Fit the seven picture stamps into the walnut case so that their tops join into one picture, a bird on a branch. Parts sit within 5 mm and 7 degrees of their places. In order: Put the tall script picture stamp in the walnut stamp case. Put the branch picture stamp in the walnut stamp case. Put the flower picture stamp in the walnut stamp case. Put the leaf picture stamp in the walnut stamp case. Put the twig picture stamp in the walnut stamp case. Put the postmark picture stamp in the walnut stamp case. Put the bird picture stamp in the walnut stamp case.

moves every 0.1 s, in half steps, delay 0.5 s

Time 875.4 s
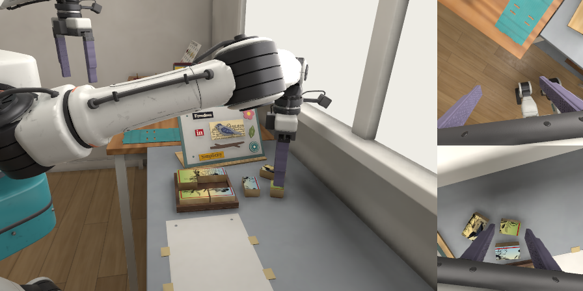C523 R539594419500600499481499402067e508518352 L392548487500600500582500443128e320500478

R500516500
hold
hold
R500500500500500500460
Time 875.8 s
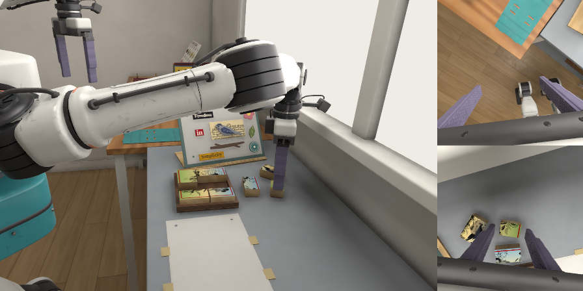C523 R539598419501600500480500402067e509519351 L392548487500600500582500443128e320500478

R500500500500500500460
R500502500500500500460
hold
R500500500500500500460
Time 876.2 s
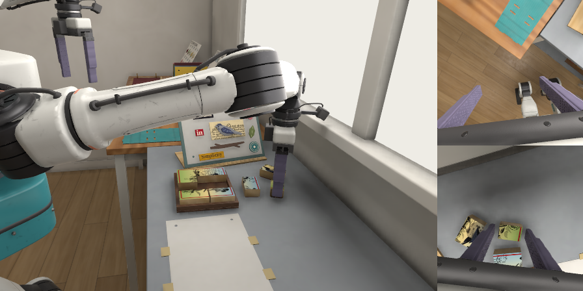C523 R539602419500600500480500402067e509521352 L392548487500600500582500443128e320500478

R500500500500500500490
R500500500500500500490
R500500500500500500490
hold
hold
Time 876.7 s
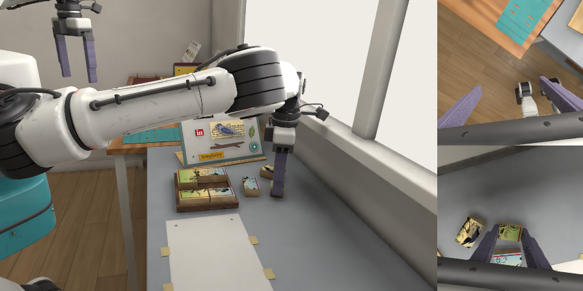C523 R539602419500600500480500402048e509521352 L392548487500600500582500443128e320500478

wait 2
R500484500
R497464500500502500500
R483440498500510500500
R461430495500524500500
R427452491500544500500
R399482488500562503500
R388498486500570503500
R385500486500570503500
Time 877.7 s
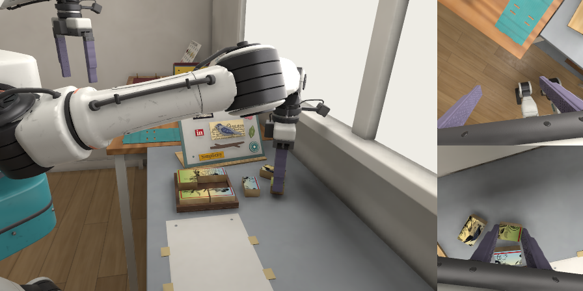C523 R539598419500600500480500402048e509519351 L392548487500600500582500443128e320500478

R383500487500570503500e499498483
R385502486500572503500
R391506487500568503500
R400508489500560503500
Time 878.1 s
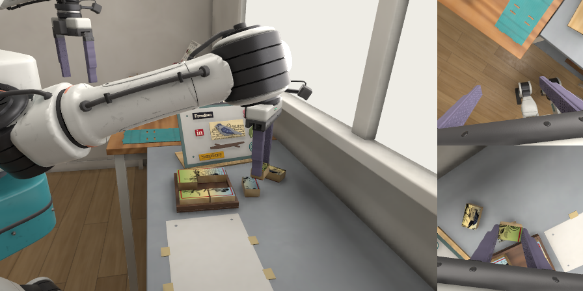C523 R524588418501600500450501414048e508514344 L392548487500600500582500443128e320500478

R431518493500542503500
R466524496500520503500
R488518497500508503500
R497508500
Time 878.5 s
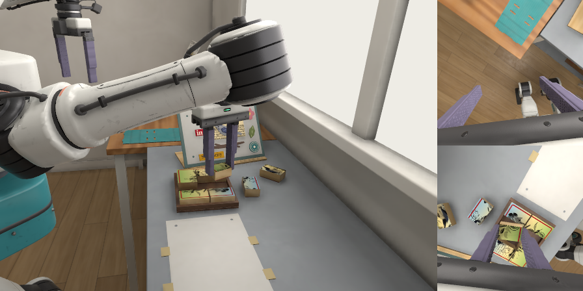C523 R498588415501600501412501453048e507512340 L392548487500600500582500443128e320500478

hold
hold
hold
R500504500
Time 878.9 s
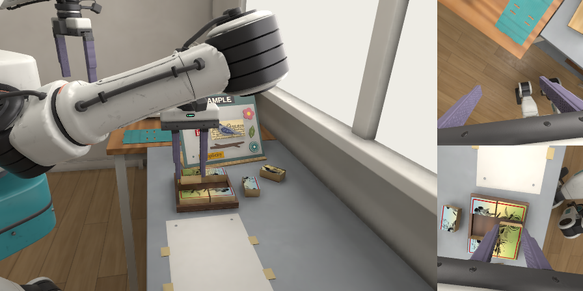C523 R483591413500600500401500483048e506511343 L392548487500600500582500443128e320500478

R500508500
R501510502
R500510500
R500510500
R500510500
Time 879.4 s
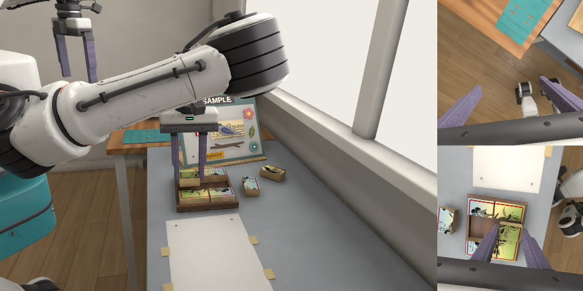C523 R483592413500600500401500484048e507511343 L392548487500600500582500443128e320500478

R500510500
R500510500
R500510500
R497510500
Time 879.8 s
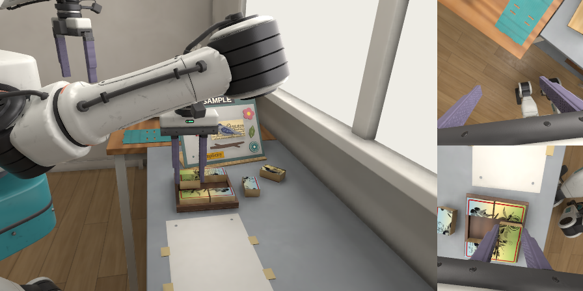C523 R483594413500600500401500484048e507512343 L392548487500600500582500443128e320500478

R494510499e500496503
R494508499
R497508500
R499510498500498500510
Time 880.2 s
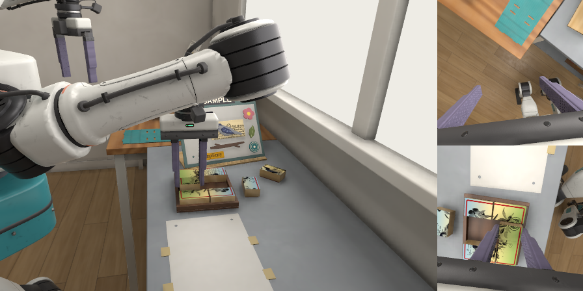C523 R483597413500600500401500484048e507513344 L392548487500600500582500443128e320500478

R499506498500498500509
hold
hold
hold
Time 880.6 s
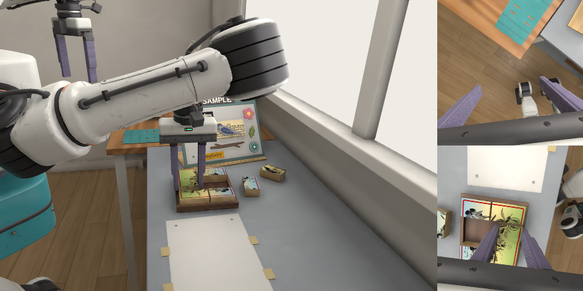C523 R482599413500600500401500484048e507512345 L392548487500600500582500443128e320499478

hold
hold
hold
R501482502
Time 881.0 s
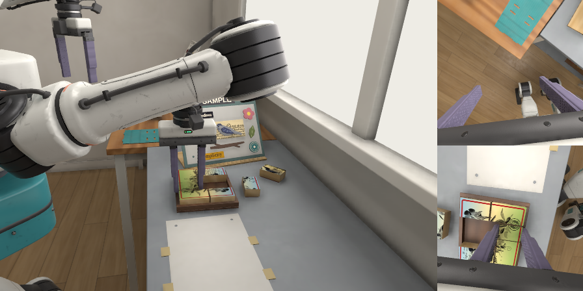C523 R482600413500600500401500483054e507513345 L392548487500600500582500443128e320500478

R507466502500502500500
R541464511500504500500
R580472518500508500500
R606486521498510501500
R615496524498510501500e502506509
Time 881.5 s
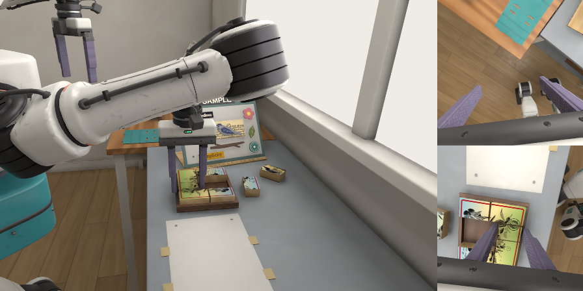C523 R482600413500600500401500483057e507513345 L392548487500600500582500443128e320500478

R615500527500510500500e500504520
R605502524500508497500
R579510517500506497500
R547514511500504497500
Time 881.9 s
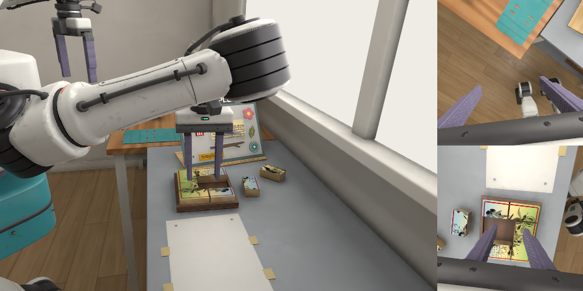C523 R494592416500600500401500488057e507512342 L392548487500600500582500443128e320500478

R522510506
hold
R500500500
hold
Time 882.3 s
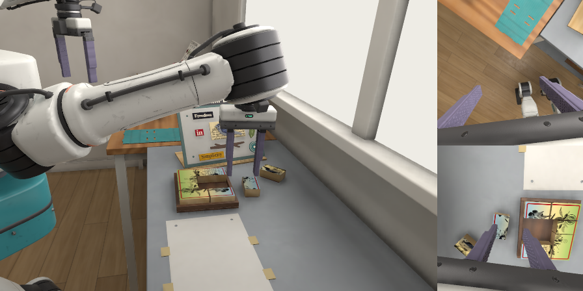C523 R518593421499600500400499495057e508514346 L392548487500600500582500443128e320500478

hold
R498508501
R497518500
R497526500
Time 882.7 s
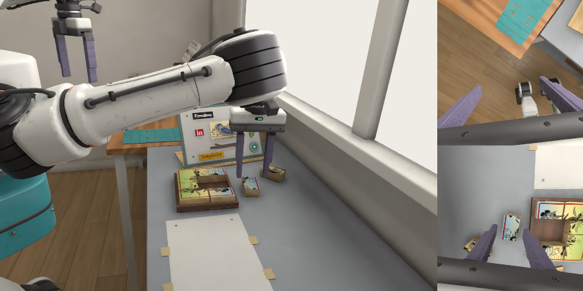C523 R522594421499600500400499496057e508516349 L392548487500600500582500443128e320500478

R498530501
R500524500e504518499
R500514500502500499500e505516496
R500506500e503510498
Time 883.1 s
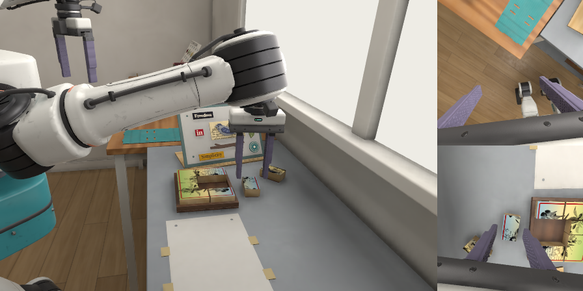C523 R522596422500600500400500496057e508516349 L392548487500600500582500443128e320500478

R500502500
hold
R500500500500500500460
R500500500500500500460
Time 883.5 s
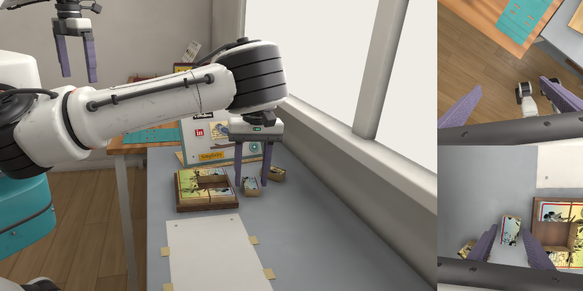C523 R522601421500600500400500496057e509519349 L392548487500600500582500443128e320500478

R500502500500500500460
hold
R500500500500500500460
R500500500500500500490
R500500500500500500490
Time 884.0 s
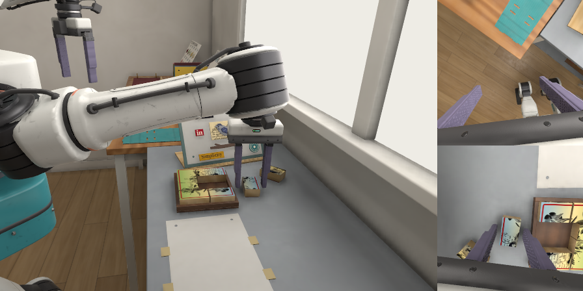C523 R522602421500600500400500496057e509520348 L392548487500600500582500443128e320500478

R500500500500500500490
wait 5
R500482500
R496462501
R479440499500496500500
R456430496498492501500
R428456493498488501500
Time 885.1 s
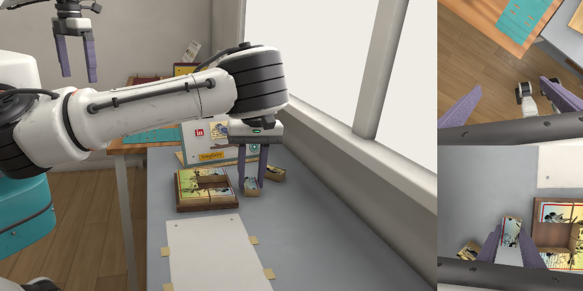C523 R522602421500600500400500496038e509520348 L392548487500600500582500443128e320500478

R410492492498484501500
R431518493498488501500
R465526497498494501500e500500503
R487518500e500498503
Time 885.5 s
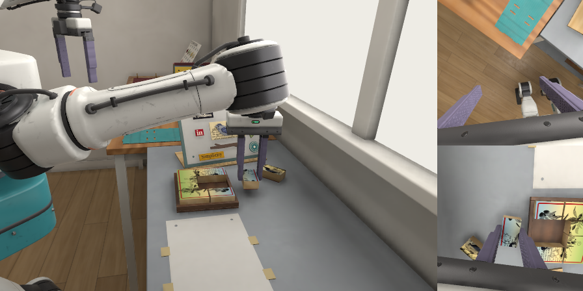C523 R520594421500600501400500495038e508518347 L392548487500600500582500443128e320500478

R497506500
hold
hold
hold
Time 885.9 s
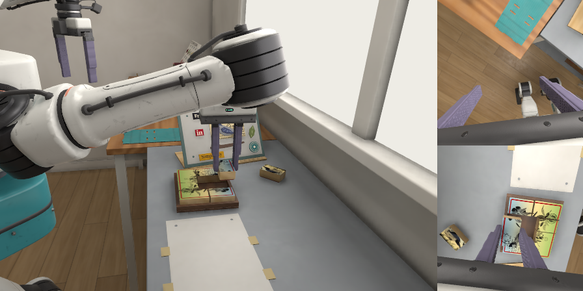C523 R504590420501600500401501485038e508515345 L392548487500600500582500443128e320500478

R500504500
R499508498503498500500
R499510498
R500510500
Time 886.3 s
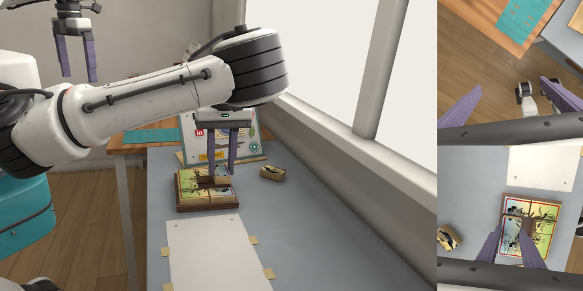C523 R502592420500600499401500484038e508515346 L392548487500600500582500443128e320500478

R500510500
R500510500
R500510500
R500510500
R501510502
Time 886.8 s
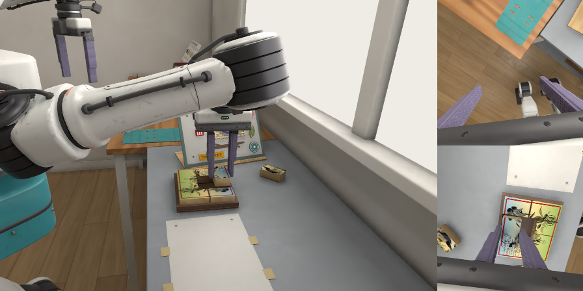C523 R502594420500600501401500483038e508516345 L392548487500600500582500443128e320500478

R503510500
R503510500
R504510499
R503510500
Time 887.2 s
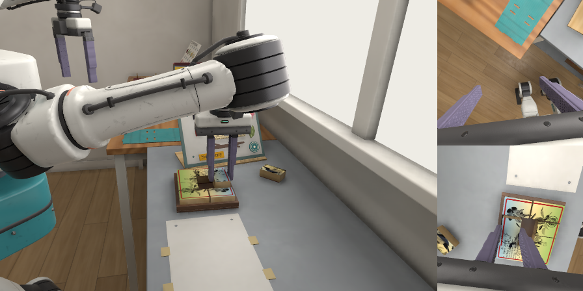C523 R502596420500600501401500483038e508517345 L392548487500600500582500443128e320500478

R503508500500500500510
R501504502500500500509
hold
hold
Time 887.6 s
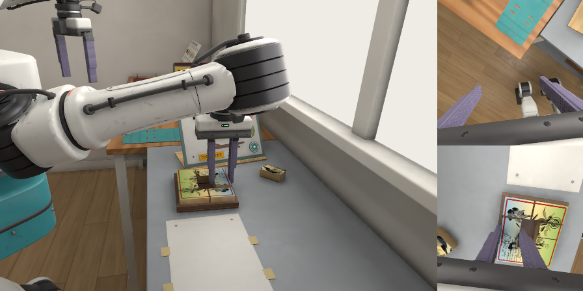C523 R503599420500600501401500483038e509518346 L392548487500600500582500443128e320500478

hold
hold
hold
hold
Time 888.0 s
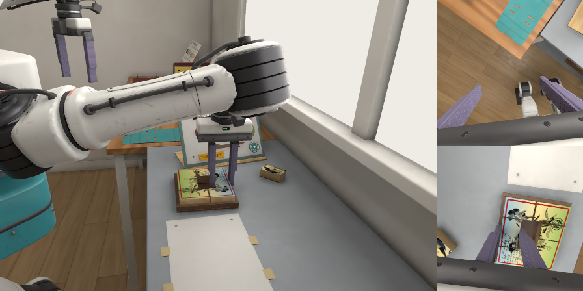C523 R503600420500600500401500483038e509518346 L392548487500600500582500443128e320500478

R502482499
R508466504500506500500
R538464523504524499500
R569470543507544499535
R593484554510558500500e496494536
R604496561512564499500e494498548
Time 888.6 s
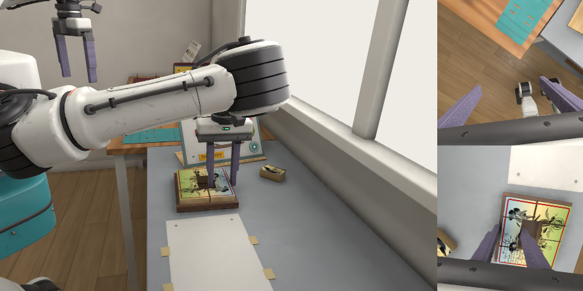C523 R503600420500600501401500483047e509518346 L392548487500600500582500443128e320500478

R605500560510564497500
R599502555511560494500
R573506542508544494500
R545510525503526495500
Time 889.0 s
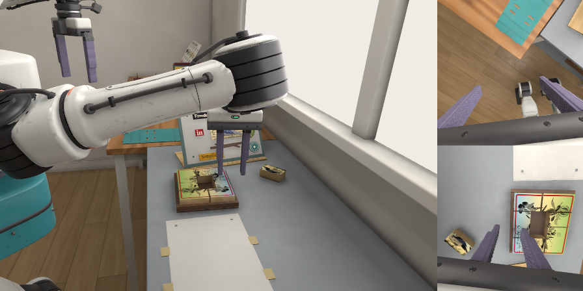C523 R512593425500600503400500502047e508517348 L392548487500600500582500443128e320500478

R523508513502512496500
hold
hold
hold
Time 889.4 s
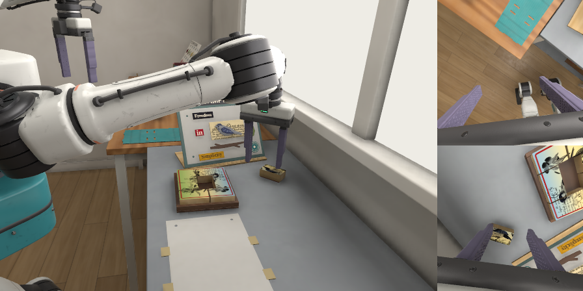C523 R534592437505599510412499548082e507518360 L392548487500600500582500443128e320500478

R498512501502500499500
R498524501
R497526500
R498522501
